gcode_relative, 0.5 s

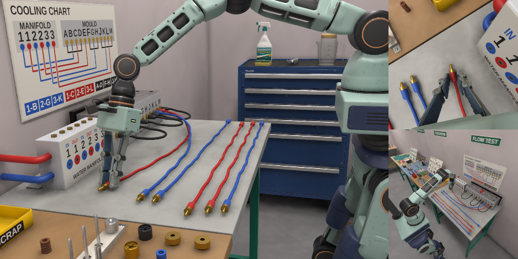R 647 300 24, 9 32 -94, 96 -28 0, 23. Base. Camera 185 1081 398, 28 -92 -28, -96 -28 -3

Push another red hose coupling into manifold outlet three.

G91 G1 X0.0 Y-0.1 Z2.3 A0.0 B0.0 C0.0 S0.0
